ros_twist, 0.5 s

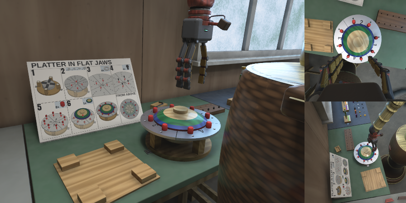R 408 15 1064, 0 0 -100, 34 -94 0, 90. Camera -98 412 1202, 85 -43 -32, -44 -90 3

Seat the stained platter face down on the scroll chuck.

twist: {linear: {x: -0.010, y: 0.000, z: 0.013}, angular: {x: 0.00, y: 0.00, z: 0.00}}
gripper: {position: 0.090}
